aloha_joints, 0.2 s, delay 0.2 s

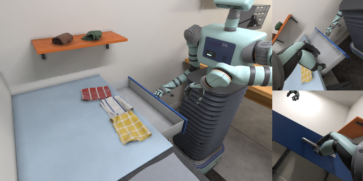R joints -19 -2 11 84 154 -63 -110, 333 -224 704, 79 41 -45, 50 0 87, 0, tips 12 40 102, 18 45 105, 3 36 102. L joints 85 70 -78 108 135 -60 -29, 444 139 972, 0 0 -100, -1 100 0, 36, tips 13 -15 104, 18 -64 106, 3 -64 105. Torso joints 235. Base. Camera 1038 501 1414, -49 -69 -53, -82 56 3
[1.485, 1.228, -1.359, 1.883, 2.359, -1.049, -0.506, 0.45, 0.013, -0.015, 0.104, 0.018, -0.064, 0.106, 0.003, -0.064, 0.105, -0.332, -0.038, 0.187, 1.469, 2.683, -1.105, -1.923, 0.00, 0.012, 0.040, 0.102, 0.018, 0.045, 0.105, 0.003, 0.036, 0.102, 0.235, 0.000, 0.000, 0.000]

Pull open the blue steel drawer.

[1.485, 1.231, -1.359, 1.889, 2.356, -1.047, -0.504, 0.44, 0.013, -0.015, 0.104, 0.018, -0.064, 0.106, 0.004, -0.064, 0.105, -0.350, -0.039, 0.185, 1.482, 2.687, -1.115, -1.921, 0.00, 0.017, 0.062, 0.089, 0.016, 0.026, 0.095, 0.004, 0.032, 0.100, 0.235, -0.017, 0.000, -0.001]
